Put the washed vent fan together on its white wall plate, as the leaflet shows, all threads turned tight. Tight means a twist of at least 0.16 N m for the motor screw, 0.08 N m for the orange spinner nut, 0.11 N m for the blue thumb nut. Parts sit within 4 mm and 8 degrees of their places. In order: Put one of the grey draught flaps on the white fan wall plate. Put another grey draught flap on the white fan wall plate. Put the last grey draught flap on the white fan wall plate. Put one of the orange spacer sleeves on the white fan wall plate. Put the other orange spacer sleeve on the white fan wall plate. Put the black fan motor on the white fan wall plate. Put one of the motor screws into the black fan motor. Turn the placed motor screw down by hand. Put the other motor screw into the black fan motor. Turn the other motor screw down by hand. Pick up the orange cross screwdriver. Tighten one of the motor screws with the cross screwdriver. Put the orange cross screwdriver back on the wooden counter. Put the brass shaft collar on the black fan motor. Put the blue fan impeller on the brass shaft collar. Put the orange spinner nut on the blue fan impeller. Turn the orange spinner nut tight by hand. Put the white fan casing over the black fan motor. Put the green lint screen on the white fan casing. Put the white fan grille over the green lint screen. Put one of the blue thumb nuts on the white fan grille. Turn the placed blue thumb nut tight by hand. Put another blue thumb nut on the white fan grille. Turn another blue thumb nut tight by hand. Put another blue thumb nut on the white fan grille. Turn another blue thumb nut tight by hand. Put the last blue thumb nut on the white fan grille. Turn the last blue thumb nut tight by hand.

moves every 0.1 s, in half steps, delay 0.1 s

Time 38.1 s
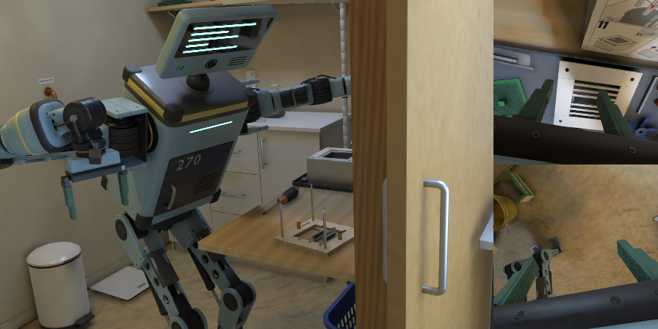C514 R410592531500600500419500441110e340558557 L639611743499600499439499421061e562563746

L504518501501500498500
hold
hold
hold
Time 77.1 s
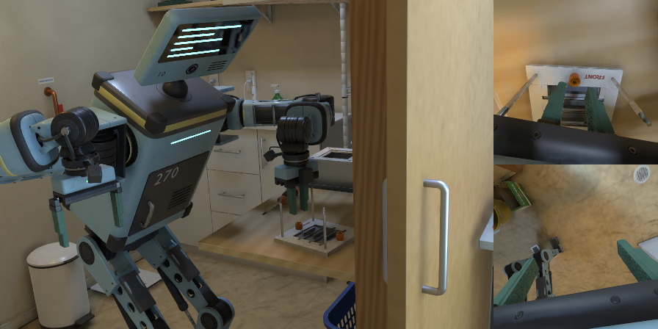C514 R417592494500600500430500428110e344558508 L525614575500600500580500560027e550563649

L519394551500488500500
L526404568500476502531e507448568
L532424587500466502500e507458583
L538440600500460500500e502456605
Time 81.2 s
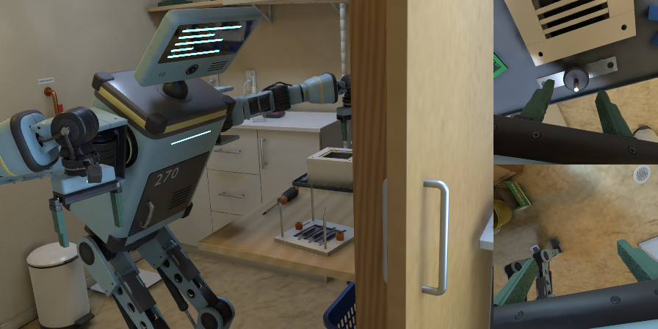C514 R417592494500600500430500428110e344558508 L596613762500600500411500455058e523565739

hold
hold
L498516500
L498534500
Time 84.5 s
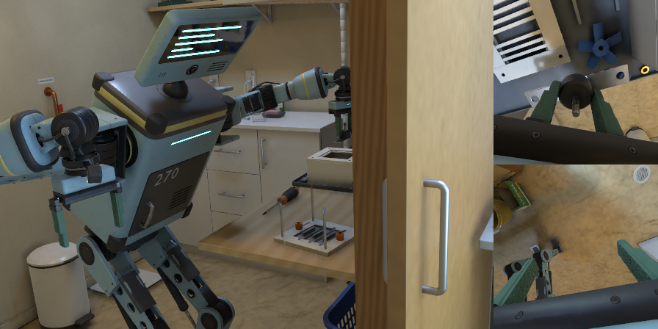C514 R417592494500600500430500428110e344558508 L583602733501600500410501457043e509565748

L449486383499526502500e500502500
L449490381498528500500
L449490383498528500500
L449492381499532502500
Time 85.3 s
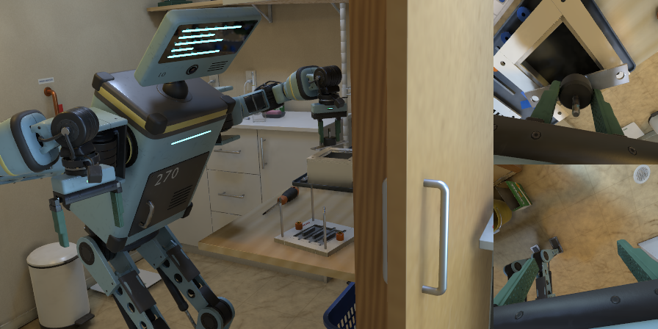C514 R417592494500600500430500428110e344558508 L560597681500600500400500501043e520564741

L450492385498538500500
Re500502500 L449494383498540500500e569484433
L447494383499540502500e572482420
L450492385500540502500e570480410
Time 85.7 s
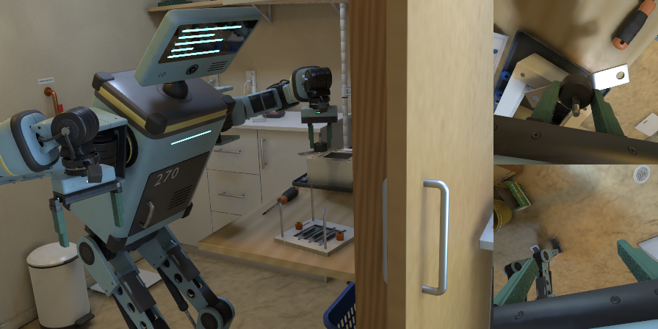C514 R417592494500600500430500428110e344559508 L549595657501600500404500530043e535561727

L450494385500540500500e567482400
L449492383498540500500e561480390
L448492385498540500500e552484381
L447492383500540500500e544480373
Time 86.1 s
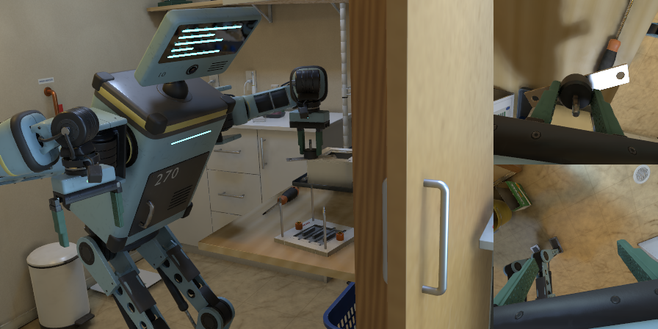C514 R417592494500600500430500428110e344559508 L538594632500600500417500556043e548557704

L449492383500538500500e533480372
L450492385498536500500e516462378
L452492386498534500500e504462379
Re499494502 L456490383498534500500
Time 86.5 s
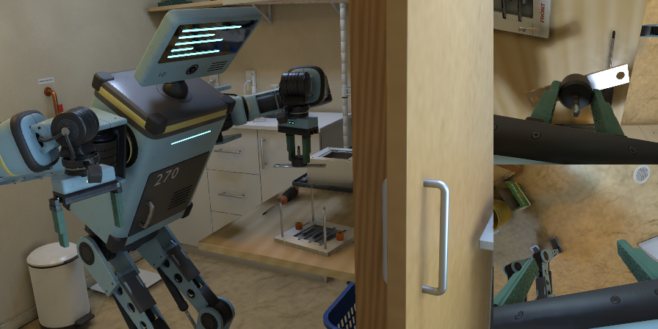C514 R417592494500600500430500428110e344559508 L529593611500600500434500575043e552553683

L463492381498532500500
L481490379498530500500
L501494382500526500500
L537500394500524500500
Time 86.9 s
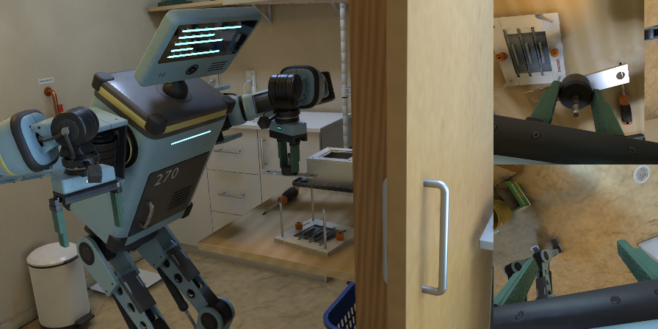C514 R417592494500600500430500428110e344558508 L521591582500600501456499590043e548548650

L570512412498524499500
L574548442498518499500
L559586466498512499500
L537600482
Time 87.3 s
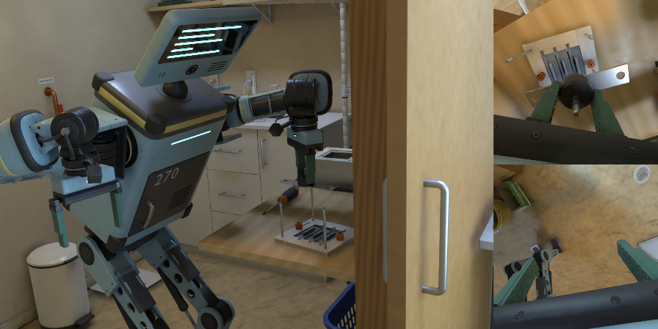C514 R417592494500600500430500428110e344558508 L532598565500600500470499595043e546555641

L519592493
L508572498500500500500
L504550501
L502526501
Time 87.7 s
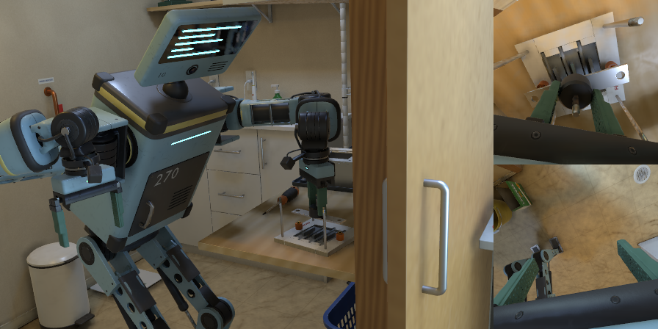C514 R417592494500600500430500428110e344558508 L536614563500600500471500596043e546562640

L502510501
hold
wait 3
L499498502
hold
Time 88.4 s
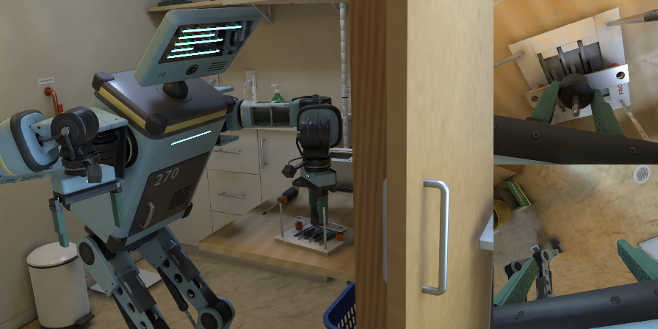C514 R417592494500600500430500428110e344558508 L536618564500600500471500596043e546564640

hold
hold
L500502500
L498506500
L498508500
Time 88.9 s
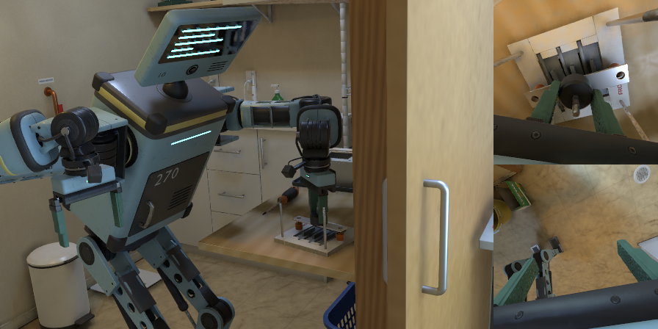C514 R417592494500600500430500428110e344558508 L536619564500600500471500596043e547564641

L500506500
L500508502
L500508502
L500506500
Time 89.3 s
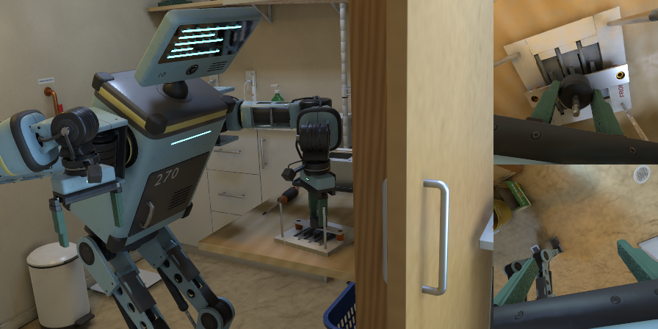C514 R417592494500600500430500428110e344558508 L536620564500600500471500596043e547565641

hold
hold
L498502500500500500511
hold
hold
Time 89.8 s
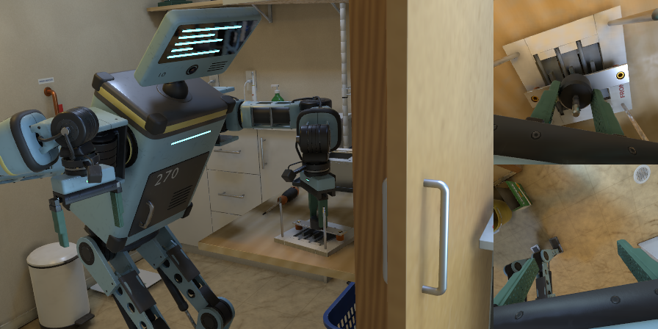C514 R417592494500600500430500428110e344558508 L536621564500600500471500596045e547565641

hold
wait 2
L500478500
L500454500
L497428503
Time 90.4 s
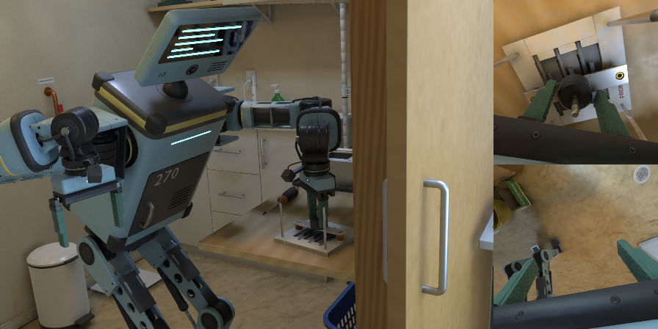C514 R417592494500600500430500428110e344558508 L536619564500600500471500596054e547565641

L485416508500500500460
L459424525500500500460
L433450546500500500461e507464527
L429488570500504502500
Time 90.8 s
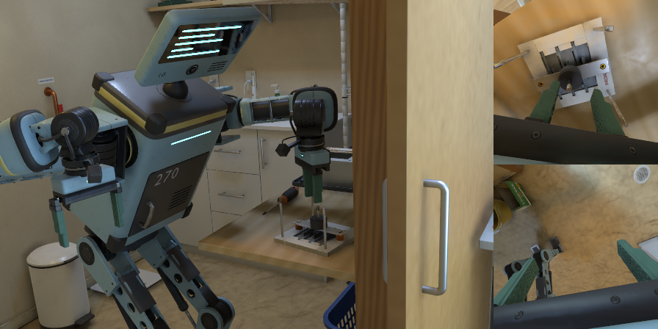C514 R417592494500600500430500428110e344558508 L530602568500600499471501596030e547555644

L436514589500512502500
L463520604502540501500
L486512613502568501500
L505506608500584502500
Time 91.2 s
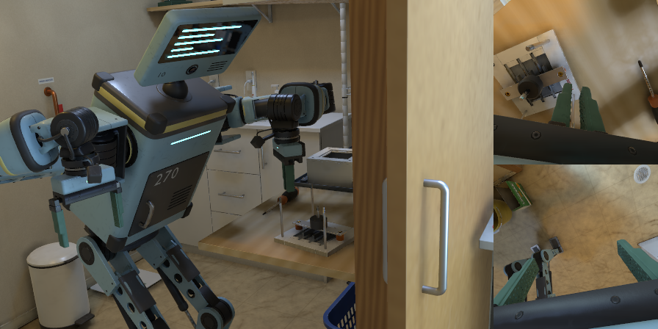C514 R417592494500600500430500428110e344558508 L519603584500600500484500599013e551556655

L513502600500590502500
L519500590500592502500
L521498581500590502500
L520498578502590500500e493504586
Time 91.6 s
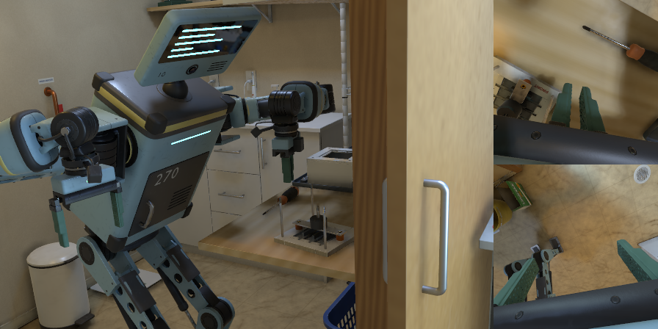C514 R417592494500600500430500428110e344558508 L522604606500600499547501588013e553560676

Re501506498 L519498576502590500500
L518496572500590502500
L518498570500590502500
L520496569500592500500
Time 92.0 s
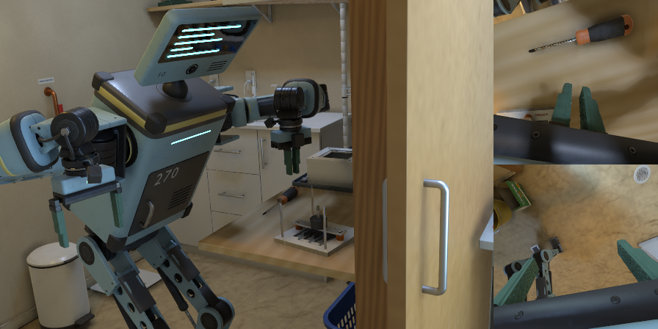C514 R417592494500600500430500428110e344559508 L526603622500600500591500541013e551562694

L520498569500592500500
L519496567500590500500e466502577
L518496570500592500500e460500576
L518496570500592500500e455500575
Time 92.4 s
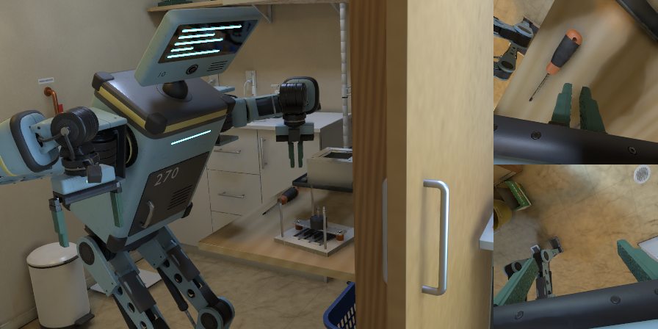C514 R417592494500600500430500428110e344558508 L531602638500600499595500468013e542564716

L520498569500590502500
L520498569500588502500
L520498569500588500500
L518500572500586500500
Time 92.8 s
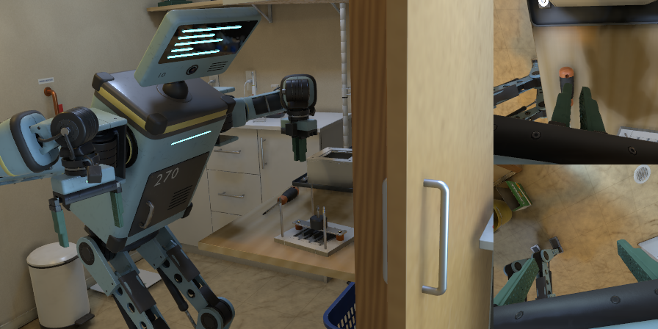C514 R417592494500600500430500428110e344559508 L535602654500600499554500416013e531564731

L518500572500584500500
L521500575500582500500
L522500577500580500500
L523504583500578500500
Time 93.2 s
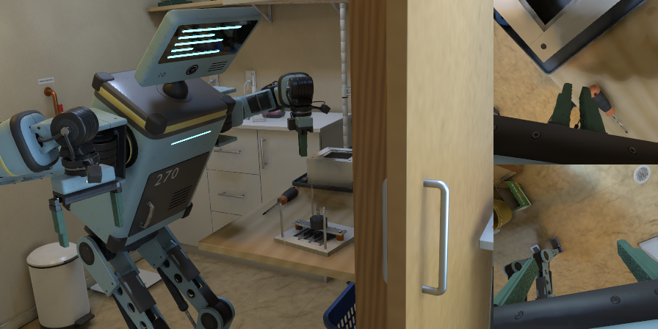C514 R417592494500600500430500428110e344559508 L539602669500600499497499400013e516563744

L525506589500574500500e425502544
L522512587500562500500
L518520572500540500500
L513522550502520500500
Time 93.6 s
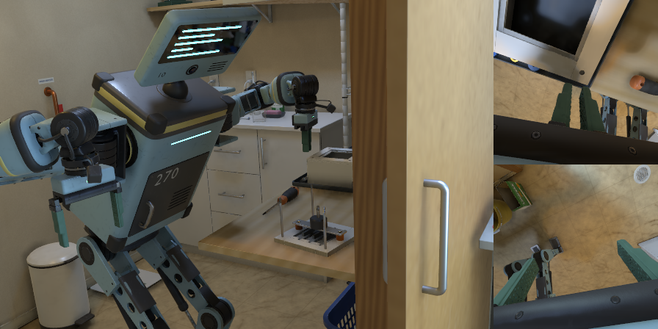C514 R417592494500600500430500428110e344559508 L544604688500600499450499413013e501563752

L508512523
hold
hold
hold
hold
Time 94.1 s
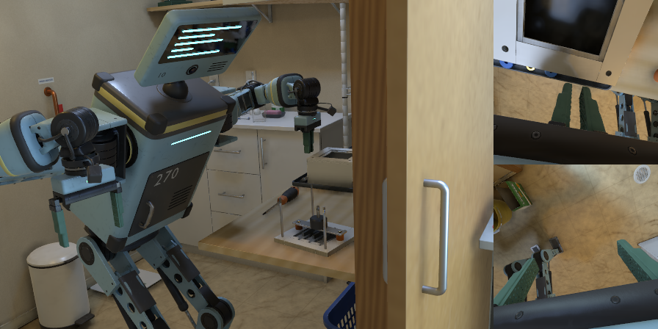C514 R417592494500600500430500428110e344559508 L545606692500600500446500416013e499563752

L500526500
L500554500
L500566500
L500560500
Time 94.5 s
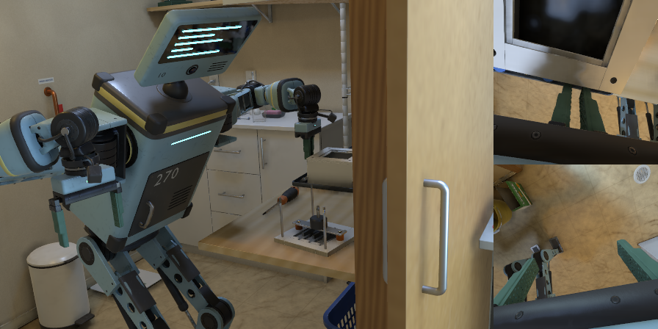C514 R417592494500600500430500428110e344559508 L546615692500600500446500416013e498562753

L498538500
hold
hold
hold
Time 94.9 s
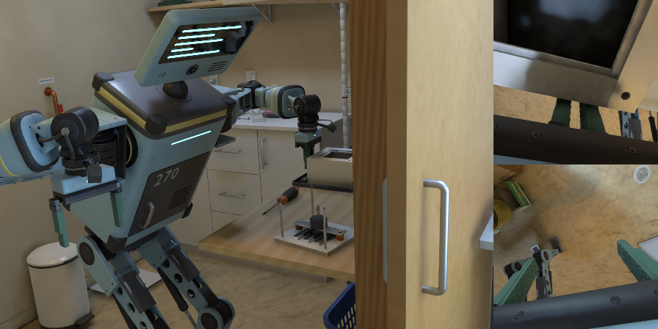C514 R417592494500600500430500428110e344559508 L545620692500600500446500416013e498562753

L502514500e500510502
L502526500e500508502
L502530500
L500526500
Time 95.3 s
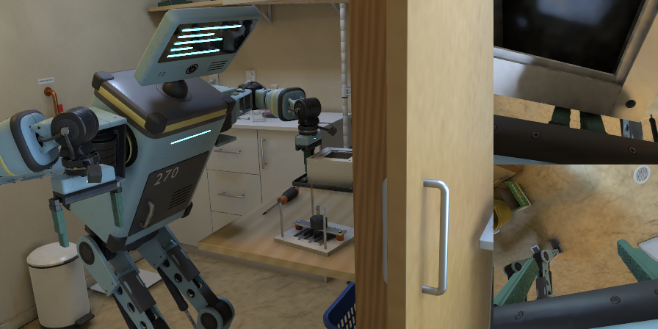C514 R417592494500600500430500428110e344558508 L546625692500600500446500416013e498563753

L500514500
hold
hold
L500500500500502500488
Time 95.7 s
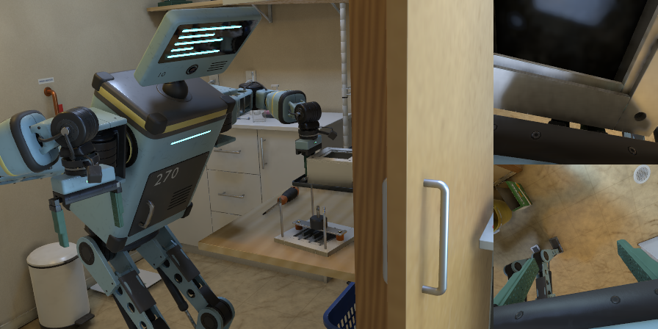C514 R417592494500600500430500428110e344558508 L546626692500600500446500416013e498563753

hold
L500502500500500500500
hold
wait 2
L500486500
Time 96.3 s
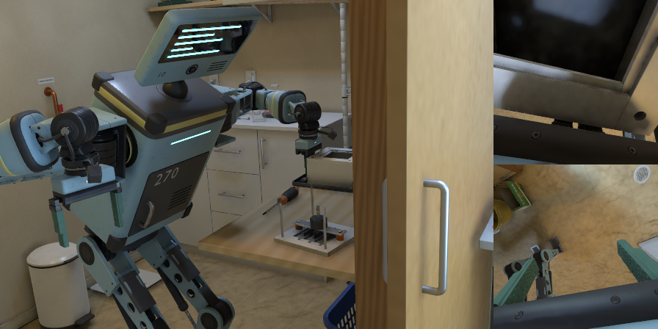C514 R417592494500600500430500428110e344558508 L546626692500600500445500416008e498563753

L500466500
L500434500
L501408498
L497392488e519508493
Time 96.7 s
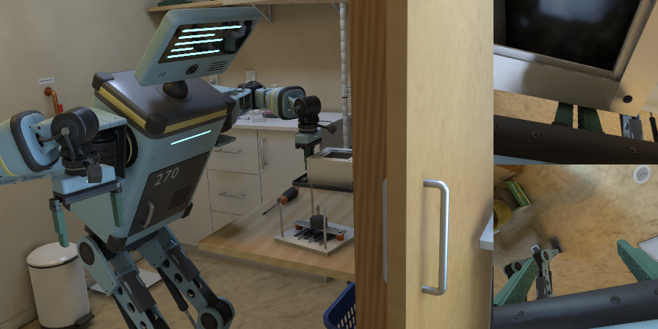C514 R417592494500600500430500428110e344558508 L546616692500600500446500416008e498562753

L493390471
L484414438
L476448407500496502500
L470476390500474500500
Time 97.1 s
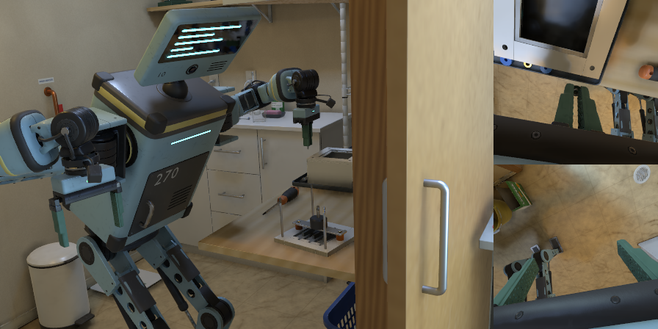C514 R417592494500600500430500428110e344558508 L543596683500600500446500416008e511563747

L469494388500448500500
L469500396500434500500
L473502404500426500500
Re500502500 L475502409498420500500e571490422
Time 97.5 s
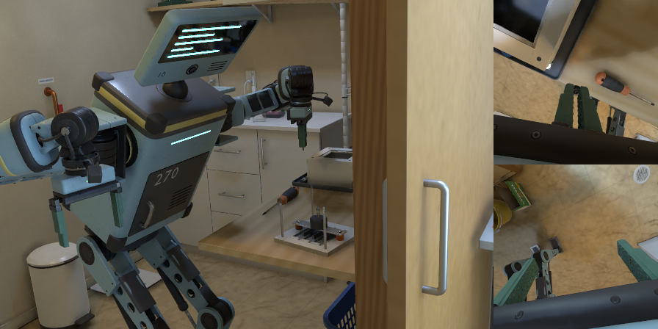C514 R417592494500600500430500428110e344558508 L537594663500600501475501403008e527563735

Re500502500 L476502413498416500500e557472425
L477500417500414500500e547456426
L478502421500412500500e541456426
L478502423500410498500e536464425
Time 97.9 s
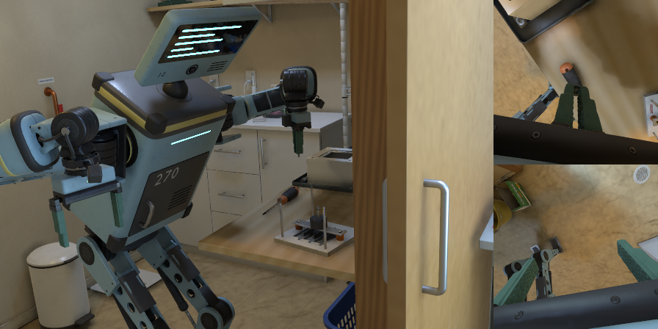C514 R417592494500600500430500428110e344558508 L531594642500600501542501409008e543555714

L478502423500408498500
L478500423500406500500
L478500423498406500500
L479500427500406498500e516470426
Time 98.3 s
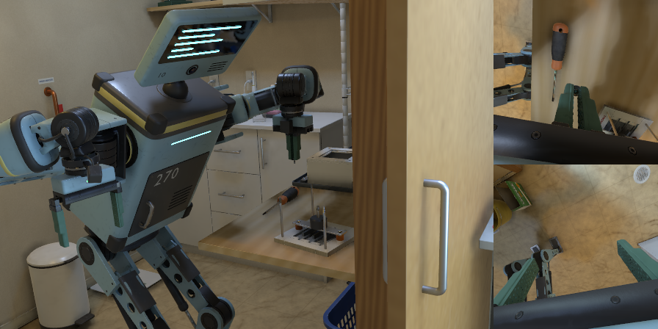C514 R417592494500600500430500428110e344559508 L527595627500600501586500448008e548551700

L480500429500406498500
L480500429500406498500
L482502428500406500500
L481502426500406500500e497472422
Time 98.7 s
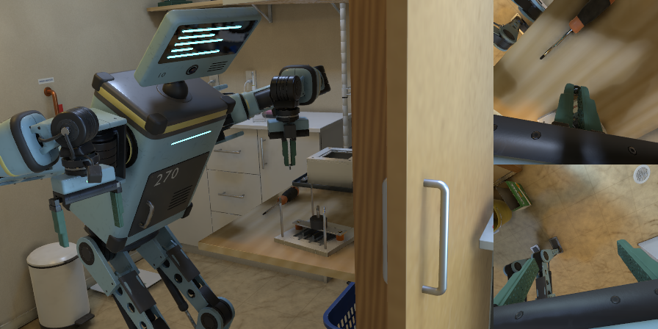C514 R417592494500600500430500428110e344559508 L522595610500600500597500524008e551545679

L484502428500406498500
L485502425500404498500
L491504424498406499500
L497504424498408499500e483480432
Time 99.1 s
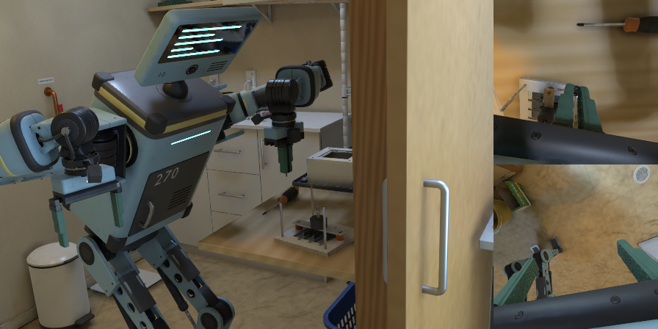C514 R417592494500600500430500428110e344559508 L519595596500600501566500575008e549541667

L505506422500406498500e478478431
L513508422500406500500
L528514423500406500500
L541516426500406498500
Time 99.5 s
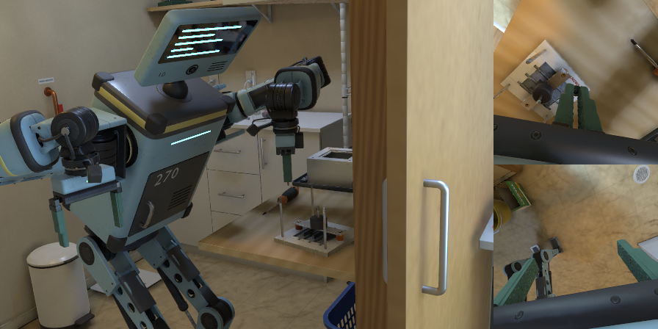C514 R417592494500600500430500428110e344559508 L520597579500600500502500600008e545537652

L559520431500408498500
L572524436498408499500
L586532439498408499500
L588540442500414498500
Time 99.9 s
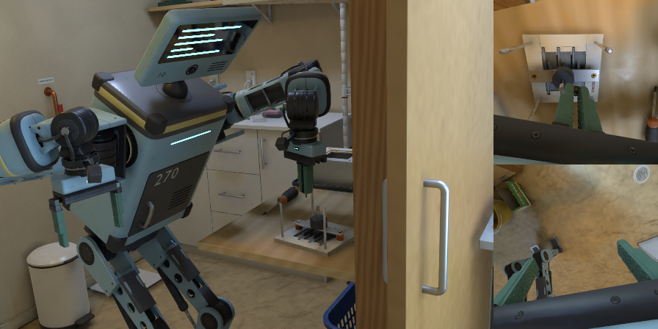C514 R417592494500600500430500428110e344559508 L531601564499600500438499579008e542539640

L573556456500438498500
L552566470500462498500
L527560485500484498500
L511546493
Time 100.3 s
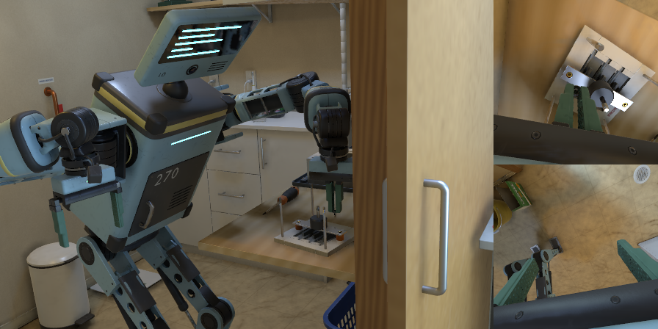C514 R417592494500600500430500428110e344559508 L547613553500600500408500540008e539550629

L502524500
hold
L502500501500500500500
hold
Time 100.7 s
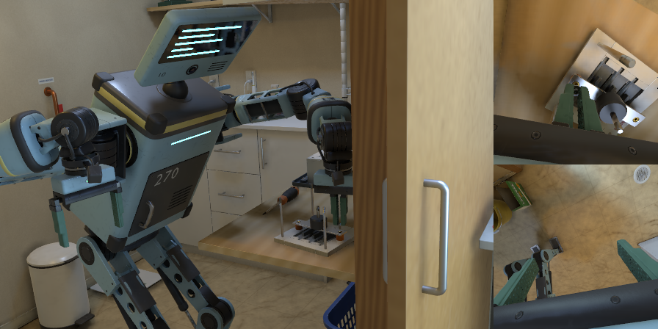C514 R417592494500600500430500428110e344559508 L548618553500600500408500540008e539551629

hold
L498504499
L498506500
L498508500
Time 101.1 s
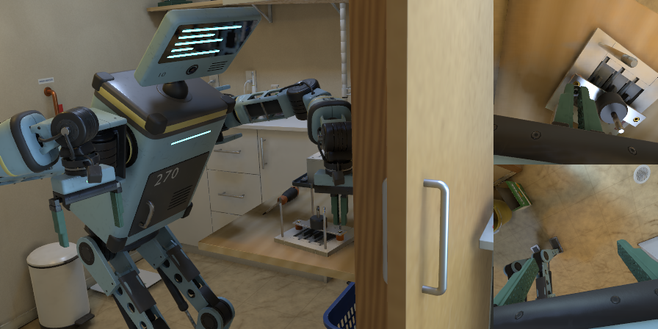C514 R417592494500600500430500428110e344559508 L548618553500600500408500540008e539552629

L500508500
L500510500
L500510500
hold
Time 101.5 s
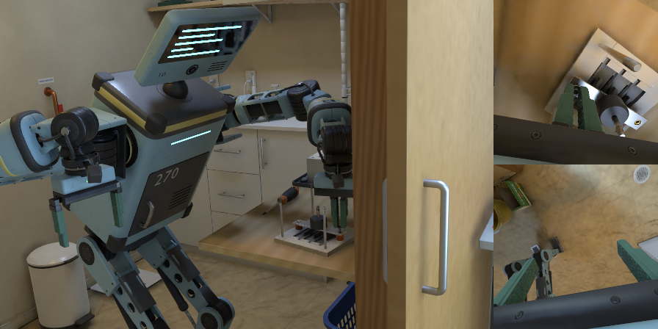C514 R417592494500600500430500428110e344559508 L548620553500600500408500540008e539553629

hold
hold
L500506500
L500512500
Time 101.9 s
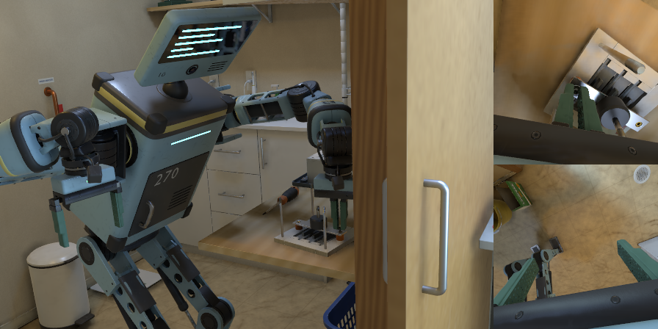C514 R417592494500600500430500428110e344559508 L548621553500600500408500540008e539553629

hold
hold
L500502500500548500500
L500502500500596500500
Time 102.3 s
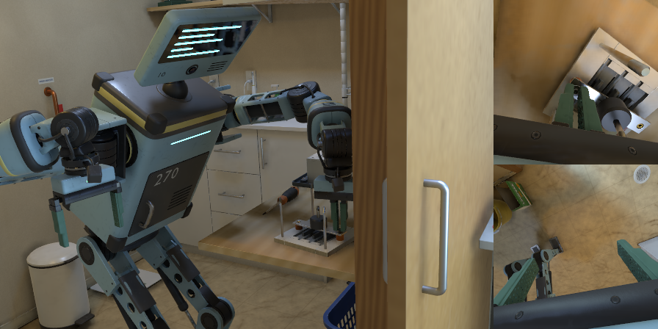C514 R417592494500600500430500428110e344559508 L548622553500600500410500543008e539553629

L498500500500614502500e502506500
L498500500500616502500
L498500500500616502500
L498500500500618502500
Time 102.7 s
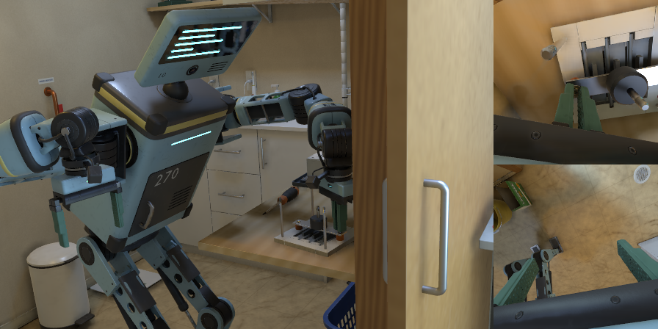C514 R417592494500600500430500428110e344559508 L548622553500600500482500598008e540556629

L498500500500616500500
L498500500500616500500
L499500502500616502500
L499500502500616502500
